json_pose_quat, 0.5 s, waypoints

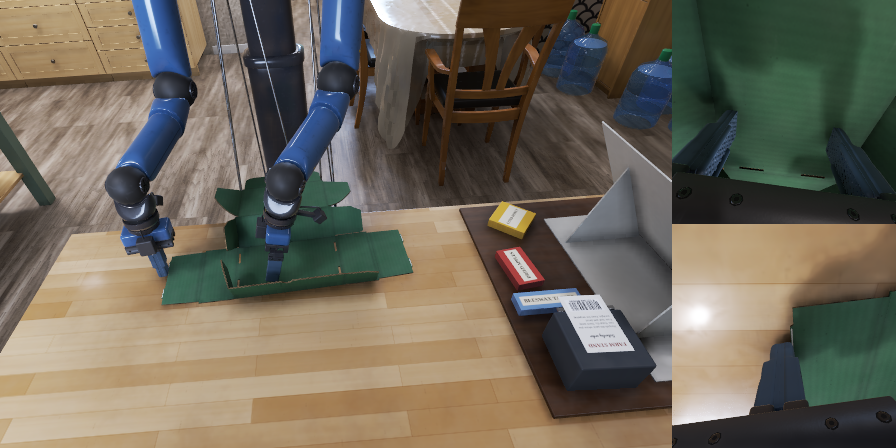R 469 -254 17, 10 1 -99, -20 98 -1, 0. L 463 -2 18, 1 -25 -97, 100 4 0, 91. Base. Camera 1108 143 705, -74 1 -67, 5 100 -4
{"right": {"position": [0.469, -0.254, 0.017], "rotation": [0.052, -0.098, 0.994, -0.001], "gripper": 0.000}, "left": {"position": [0.463, -0.002, 0.018], "rotation": [0.091, 0.686, 0.716, -0.087], "gripper": 0.091}, "base": [0.000, 0.000, 0.000]}

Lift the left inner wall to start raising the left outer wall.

{"right": {"position": [0.465, -0.249, 0.022], "rotation": [0.200, -0.023, 0.974, 0.100]}, "left": {"position": [0.462, -0.003, 0.006], "rotation": [0.092, 0.687, 0.715, -0.091], "gripper": 0.092}}
